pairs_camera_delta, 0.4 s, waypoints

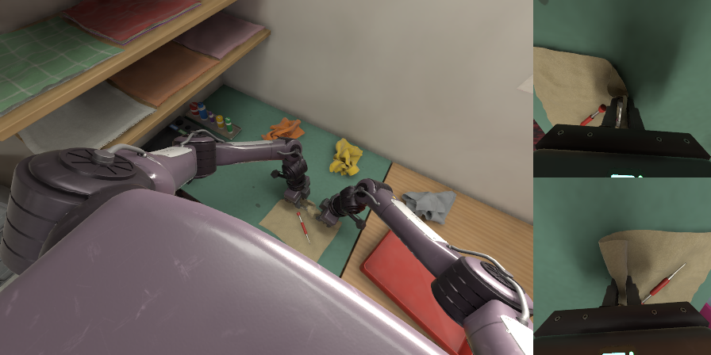R 209 151 828, -23 39 89, -57 69 -45, 12. L 131 103 857, 19 64 74, 57 -68 45, 16. Base. Head 35 59. Camera 809, 0 -51 -86

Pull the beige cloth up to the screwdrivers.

R: position x=+0 y=+0 z=+0 rotation rx=+0.0 ry=+0.1 rz=+0.0 grip=-2 | L: position x=+0 y=+0 z=+0 rotation rx=-0.1 ry=+0.0 rz=+0.0 grip=-3 | base forward=+0 left=+0 turn_left=+0.0
